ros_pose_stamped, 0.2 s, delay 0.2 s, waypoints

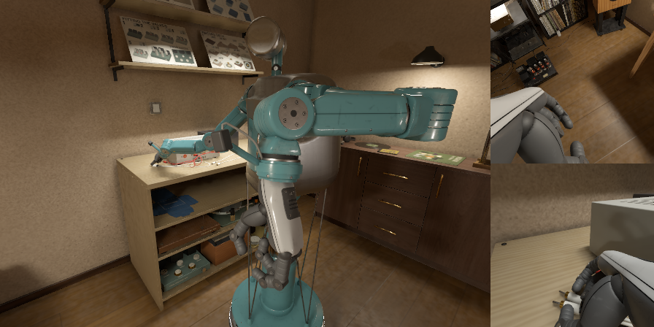R 568 -627 839, 63 -24 -74, -35 -94 0, 13, tips 18 28 106, 17 67 108, 6 44 74. L 336 593 1028, 43 -33 -84, 38 -78 50, 12, tips 17 -28 106, 17 -66 108, 6 -44 74. Base. Camera 421 883 1276, -26 -92 -29, -96 27 1
right_pose: {position: {x: 0.5681, y: -0.6273, z: 0.8392}, orientation: {x: 0.918, y: -0.167, z: 0.354, w: 0.064}}
right_gripper: {position: 0.0127}
right_thumb: {thumb_x: 0.0177, thumb_y: 0.0276, thumb_z: 0.1062}
right_index: {index_x: 0.0174, index_y: 0.0669, index_z: 0.1075}
right_middle: {middle_x: 0.0064, middle_y: 0.0437, middle_z: 0.0741}
left_pose: {position: {x: 0.3359, y: 0.5930, z: 1.0283}, orientation: {x: 0.928, y: 0.244, z: 0.175, w: 0.222}}
left_gripper: {position: 0.0121}
left_thumb: {thumb_x: 0.0169, thumb_y: -0.0279, thumb_z: 0.1065}
left_index: {index_x: 0.0174, index_y: -0.0664, index_z: 0.1081}
left_middle: {middle_x: 0.0063, middle_y: -0.0436, middle_z: 0.0742}
base: {forward: 0.0000, left: 0.0000, turn_left: 0.000}

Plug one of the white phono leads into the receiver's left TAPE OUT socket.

right_pose: {position: {x: 0.5681, y: -0.6273, z: 0.8312}, orientation: {x: 0.919, y: -0.163, z: 0.354, w: 0.062}}
right_gripper: {position: 0.0129}
right_thumb: {thumb_x: 0.0178, thumb_y: 0.0274, thumb_z: 0.1062}
right_middle: {middle_x: 0.0064, middle_y: 0.0437, middle_z: 0.0742}
left_pose: {position: {x: 0.3365, y: 0.5929, z: 1.0286}, orientation: {x: 0.928, y: 0.244, z: 0.173, w: 0.224}}
left_thumb: {thumb_x: 0.0169, thumb_y: -0.0280, thumb_z: 0.1065}
left_middle: {middle_x: 0.0063, middle_y: -0.0439, middle_z: 0.0734}
base: {forward: -0.0006, left: -0.0006, turn_left: 0.000}
